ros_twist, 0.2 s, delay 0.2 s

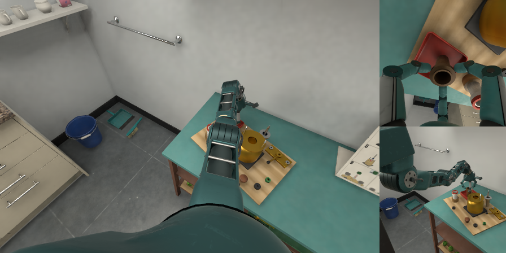R 713 28 84, 0 0 -100, -90 44 0, 52, tips 0 -35 144, 29 17 143, -30 17 144. Base. Camera 100 27 739, 58 22 -78, 35 -93 0

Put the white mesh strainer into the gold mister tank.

twist: {linear: {x: 0.000, y: 0.000, z: 0.000}, angular: {x: 0.00, y: 0.00, z: 0.00}}
gripper: {position: 0.063}
thumb: {thumb_x: 0.000, thumb_y: 0.000, thumb_z: 0.000}
index: {index_x: 0.000, index_y: 0.000, index_z: 0.000}
middle: {middle_x: -0.008, middle_y: -0.001, middle_z: 0.002}
cmd_vel: {linear: {x: 0.000, y: 0.000}, angular: {z: 0.00}}
